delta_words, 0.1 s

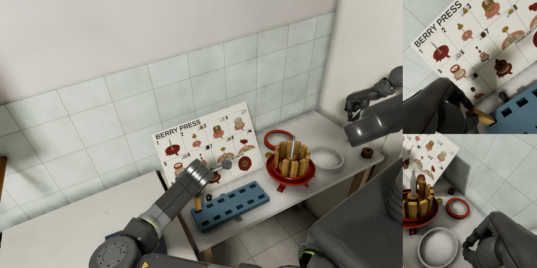R 509 671 859, -13 98 -12, -71 0 71, 0, tips 13 39 123, 19 49 125, 6 44 68, -10 41 61, -21 40 55. L -99 754 619, 0 100 0, 41 0 -91, 0, tips 15 -35 124, 16 -57 126, 6 -44 64, -10 -41 57, -21 -41 52. Base. Camera 883, -7 62 78, 99 10 0

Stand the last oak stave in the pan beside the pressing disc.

R right 0t501504499i500501500m500500500r500500500l500500500 L right 22 up 19 away 9 cw 6 close 1t502486495i503514495m500500499r500500499l500500499 B500500500
